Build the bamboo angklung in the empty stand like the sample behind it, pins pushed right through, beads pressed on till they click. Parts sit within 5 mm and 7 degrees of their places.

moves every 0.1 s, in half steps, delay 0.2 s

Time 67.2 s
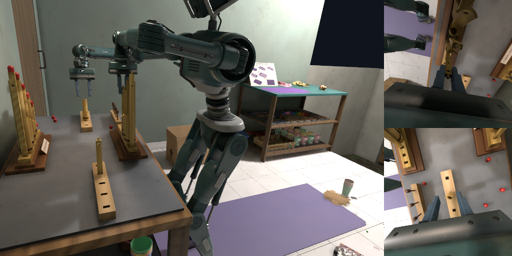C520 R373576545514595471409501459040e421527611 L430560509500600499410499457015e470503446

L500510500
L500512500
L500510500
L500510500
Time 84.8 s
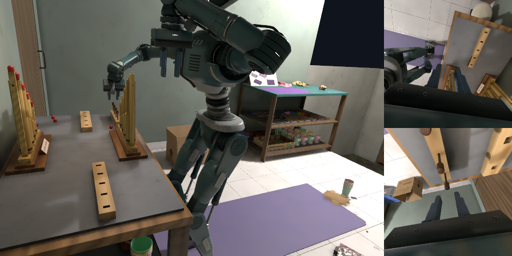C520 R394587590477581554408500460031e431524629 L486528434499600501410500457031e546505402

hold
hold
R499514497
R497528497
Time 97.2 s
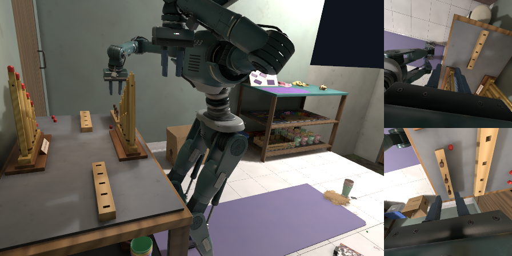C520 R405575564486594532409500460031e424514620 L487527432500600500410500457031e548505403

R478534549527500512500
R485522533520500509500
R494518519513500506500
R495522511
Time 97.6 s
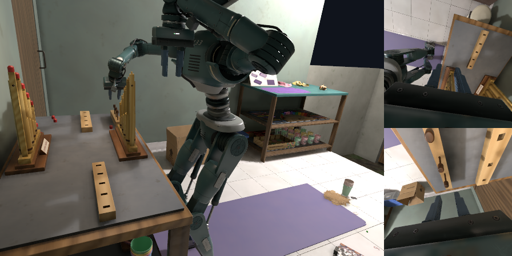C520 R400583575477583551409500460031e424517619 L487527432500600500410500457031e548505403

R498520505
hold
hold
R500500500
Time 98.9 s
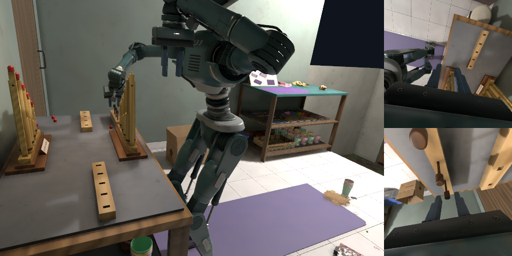C520 R399593577477581554408500460031e423522617 L487527432500600500410500457031e548505403

R500500500500500500469
hold
hold
hold
hold
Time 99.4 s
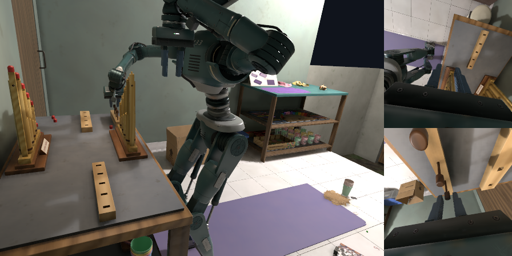C520 R399593577477581554408500460019e423522617 L487527432500600500410500457031e548505403

hold
R500486500
R500462500
R500448500
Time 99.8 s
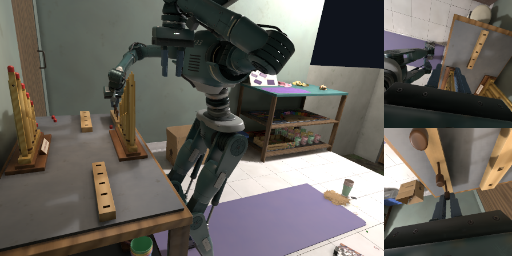C520 R399593577477581554408500460011e423522617 L487527432500600500410500457031e548505403

R500448500
R504456502496498498500
R509466500491498496500e510476522
R515468500484500493500
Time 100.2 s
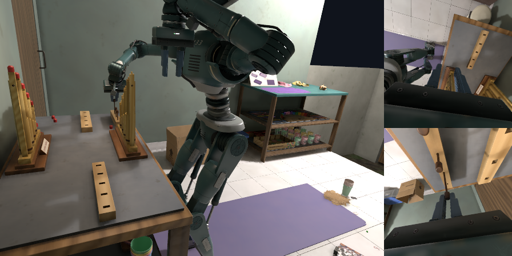C520 R399584577477581553408500460011e424519619 L487527432500600500410500457031e548505403

R522460499474500489500
R526452496469500486500
R528448491467500485500
R527452484470500484500
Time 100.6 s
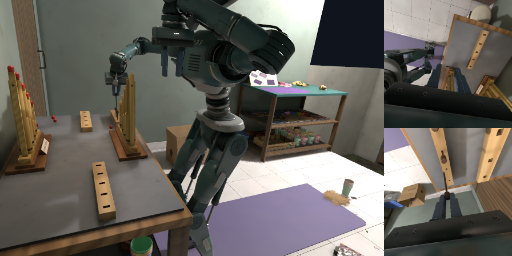C520 R402576577481588543408500460011e428514626 L487527432500600500410500457031e548505403

R523462477473500486500
R522468470473500488500
R523466462469500486500
R525462454465500485500
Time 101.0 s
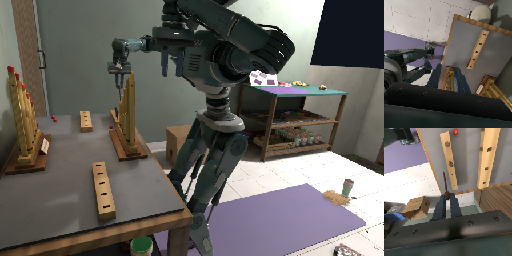C520 R408566574490597522409500460011e434512634 L487527432500600500410500457031e548505403

R525460448465500485500
R525462443466500483500
R524464445466500483500
R523470444465500485500
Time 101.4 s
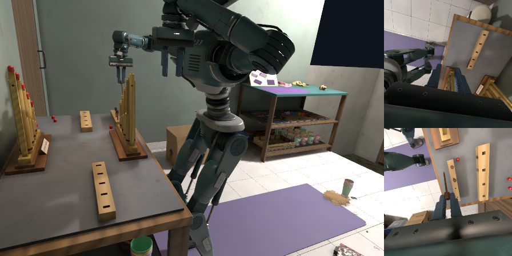C520 R413559564501600497409500460011e436511637 L487527432500600500410500457031e548505403

R522476446465500485500
R521484444463500484500
R519490438463500484500
R515498437465500485500e497508497
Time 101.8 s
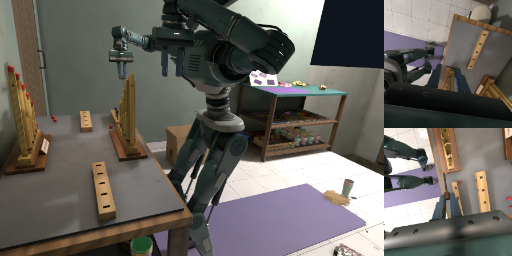C520 R418552552512595473409500459011e436511637 L487527432500600500410500457031e548505403

R513506436465500485500e494512495
R513514436463500484500e492516492
R511518435463500484500
R510520439465500485500
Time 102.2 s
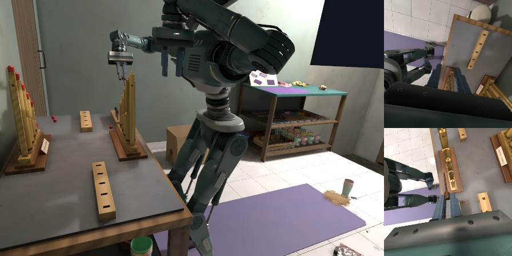C520 R421552539523583449409500459011e436514636 L487527432500600500410500457031e548505403

R508518442470502484500
R507514455474502489500
R506508468484500493500
R507504475491500496500
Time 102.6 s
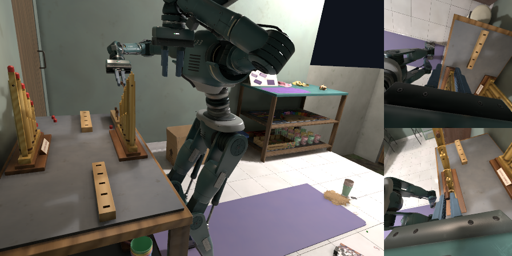C520 R424556526531565431409501459011e434519634 L487527432500600500410500457031e548505403

R513502471
R514502473
hold
hold
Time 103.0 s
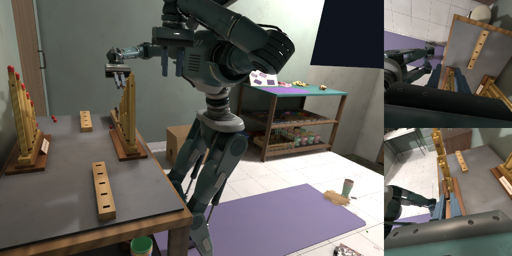C520 R425557519534557425409501459011e431522631 L487527432500600500410500457031e548505403

hold
hold
hold
R501500498
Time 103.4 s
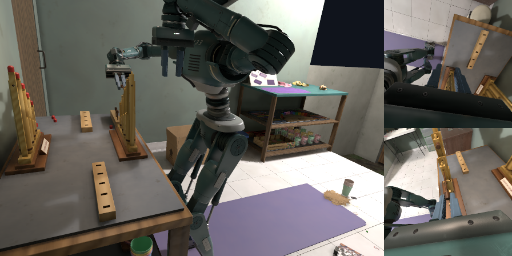C520 R426557517534558425409500459011e431522630 L487527432500600500410500457031e548505403

R502500495
R504500491
R504500491
R505500489
R507500490
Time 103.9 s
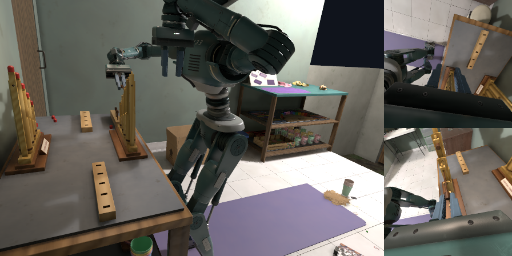C520 R427558516533558425409500459011e430522629 L487527432500600500410500457031e548505403

R507500490
R504500491
R504500491
R505500489
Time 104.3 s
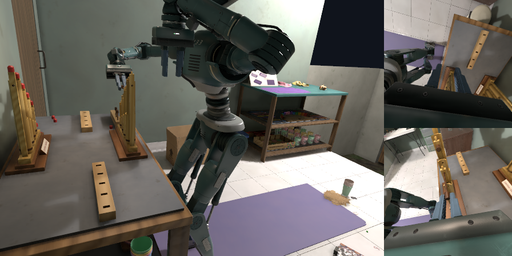C520 R428557514533558425409500459011e429522627 L487527432500600500410500457031e548505403

R505500489
R505502489
R504502491
R505500489
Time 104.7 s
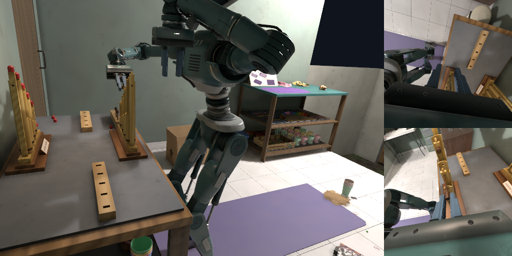C520 R429558511533558425409500459011e428522626 L487527432500600500410500457031e548505403

R507500490498500499500
R507500490
R504500491
R505500489
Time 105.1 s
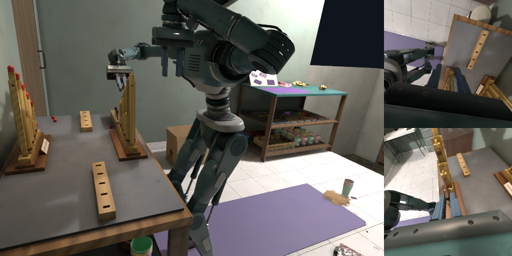C520 R430558509534557425409500459011e427523624 L487527432500600500410500457031e548505403

R505500489
R505500489
R504500491
R504500491
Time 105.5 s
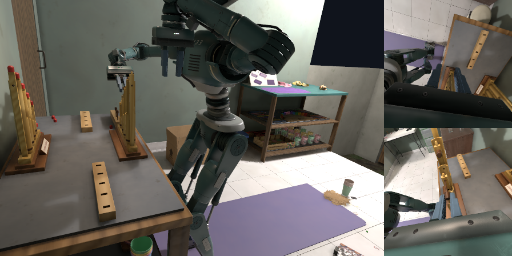C520 R431558507534557425409500459011e426523622 L487527432500600500410500457031e548505403

R505500489
R505500489e494492493
R505500489
R505500489
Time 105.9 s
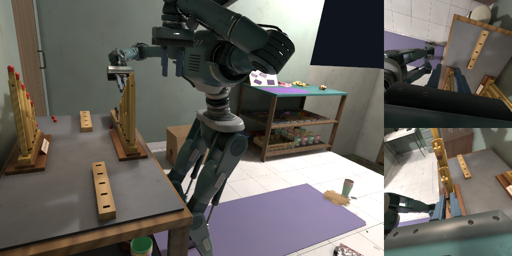C520 R432558505534557425409500459011e425523620 L487527432500600500410500457031e548505403

R504500491
R504500491
R505500489
R505500489
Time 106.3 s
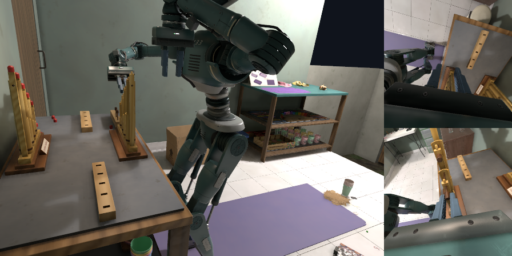C520 R433558503533557425409500459011e424522618 L487527432500600500410500457031e548505403

R504500491
R504500491
R505500489
R505498489
